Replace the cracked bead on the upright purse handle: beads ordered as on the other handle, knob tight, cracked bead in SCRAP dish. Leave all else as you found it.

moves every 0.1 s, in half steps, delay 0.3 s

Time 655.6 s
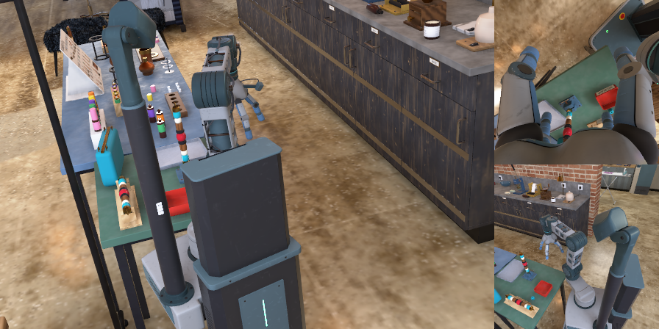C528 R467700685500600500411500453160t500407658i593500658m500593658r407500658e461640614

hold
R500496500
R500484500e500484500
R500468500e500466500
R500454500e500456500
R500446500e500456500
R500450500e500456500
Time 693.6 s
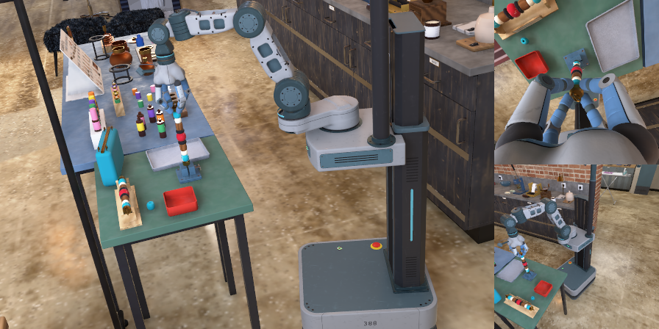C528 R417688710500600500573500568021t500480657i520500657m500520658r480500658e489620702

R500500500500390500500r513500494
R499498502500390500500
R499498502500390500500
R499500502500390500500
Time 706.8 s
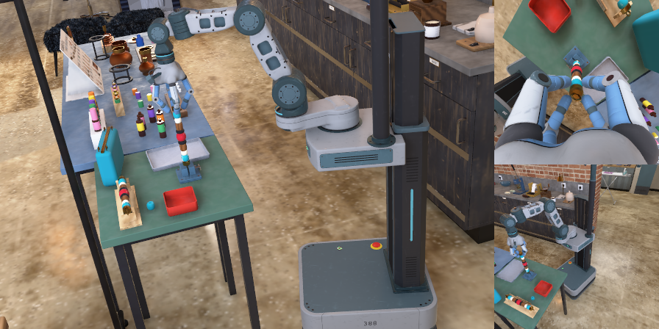C528 R417688710500600500481500598034t500473658i526500657m500527657r473500657e489619706

R500500500502582501500
R500500500500542500500
hold
hold
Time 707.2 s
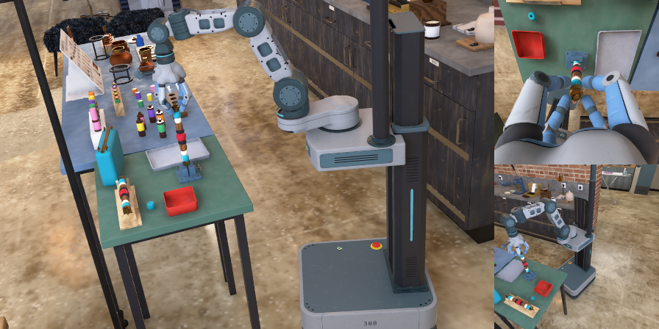C528 R417688710500600500558500581034t500473658i526500657m500527657r473500657e489620702

hold
R502498501500492500500t500505500i494500500m500494500r506500500
R502498501500484500500i490500500m500490500r510500500
R500500500500484500500t500505500i495500500m500493500r510500500
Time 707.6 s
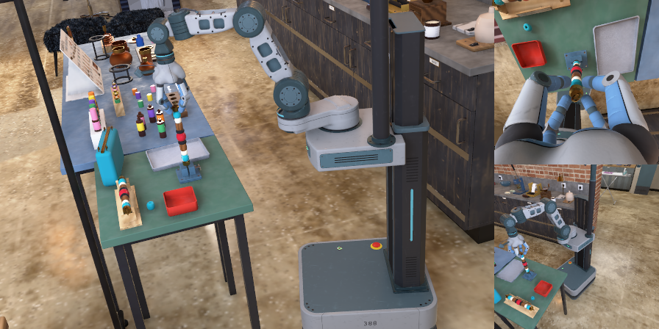C528 R417688710500600500563500578034t500473658i526500657m500527657r473500657e489620702

R498500499500488500500t500505500i495500500m500495500r505500500
R500500500500486500500t500501499i499500499m500499499r502500499
R500502500500476500500t500503498i493500497m500494497r506500497
R500502500500446500500t500506497i489500495m500489495r511500495
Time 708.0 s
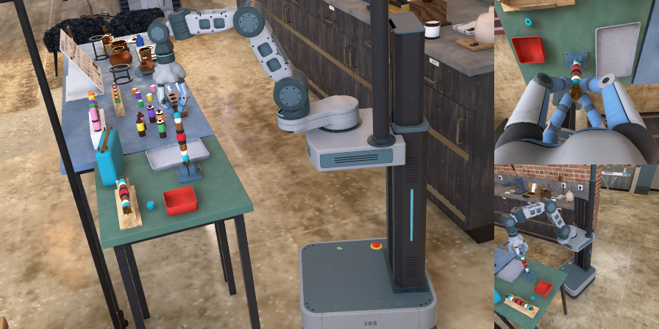C528 R417687710500600500554500584023t500479658i521500658m500521658r479500658e489620703

R500500500500414500500t500507497i488500494m500488495r512500494
R500500500500396500500t500505498i490500495m500490496r510500495
R500500500500392500500t500506497i489500495m500489495r512500494
R500500500500392500500t500507497i488500494m500488494r513500494
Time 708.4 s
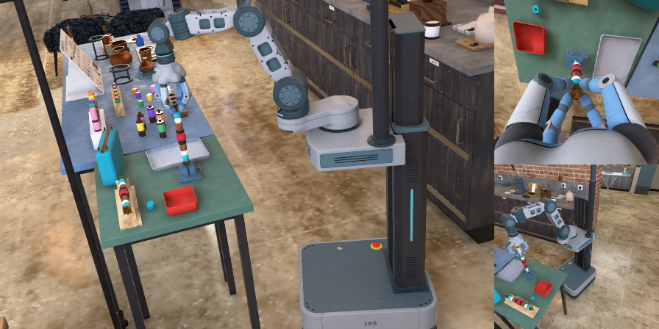C528 R417688710500600500519500598021t500480657i520500657m500519657r480500658e489619704

R500498500500392500500i487500494
R500498500498392499500
R500500500498394499500
R500500500500394500500
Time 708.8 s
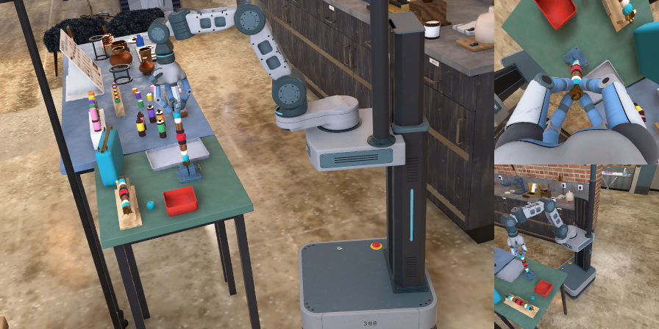C528 R417688710500600501443499582020t500480657i520500657m500519657r480500657e489619707

R500498500500392500500
R500498500500392500500
R502498501500394500500
R502498501500394500500
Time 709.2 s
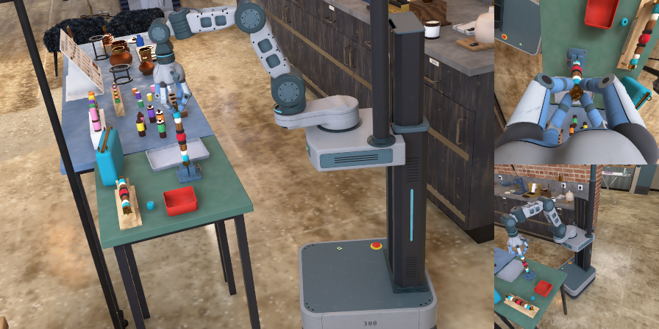C528 R417688710500600500402500518020t500480657i519500657m500519657r480500657e489619710

R502498501498392499500
R500498503498392499500
R499498502500394500500
R500500500500394500500
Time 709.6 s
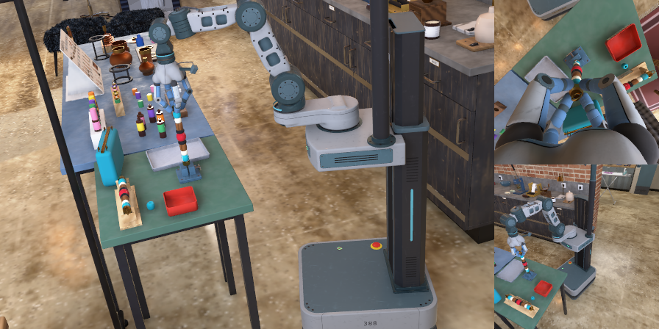C528 R417688710500600500413500451020t500480657i519500657m500519657r480500657e489618713

R500500500500392500500
R500500500500392500500
R500498500500394500500
R500498503500394500500
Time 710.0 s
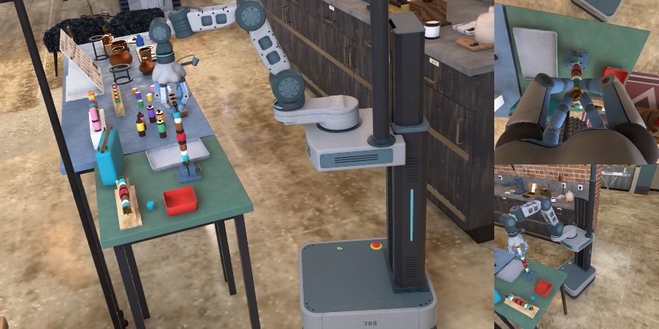C528 R417687710500600500473500404020t500480657i519500657m500519657r480500657e489619716

R500498503500394500500
R499496502499394502500
R499496502499392502500
R500498500500392500500
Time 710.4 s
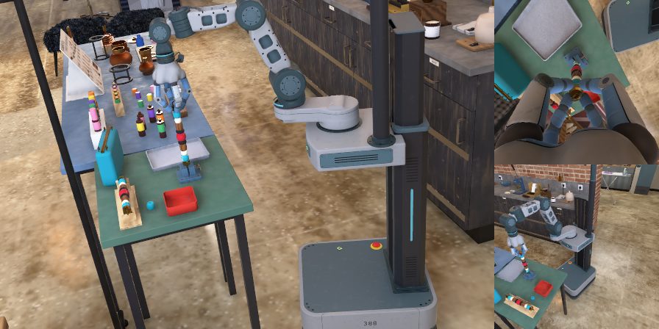C528 R417687710501600500558500418020t500480657i519500657m500519657r480500657e488619720

R500498500500400500500
R500500500500438500500
R500500500500476500500
R500500500
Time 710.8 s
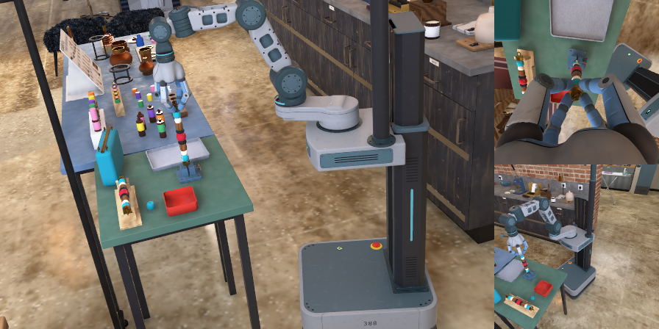C528 R417687710500600500596500474020t500480657i519500657m500519657r480500657e488620722

Rt500504498i491501496m501491496r509501496
Ri491501496r509501496
R500486500i491501496r509501496
R499464502i491501496r510501496
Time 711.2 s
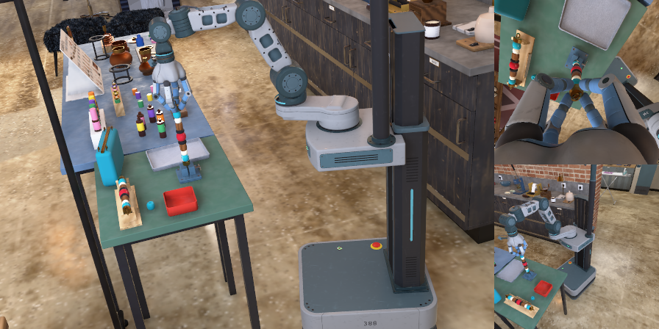C528 R417687710501600500600499493020t500480657i519500657m500519657r480500657e488620723

R489458517500522500500
R470472540500558500500
R453492559500586500500t500505498i489501495m501490495r511501495
R444506570500602500500t500506498i488501495m501489495r512501494
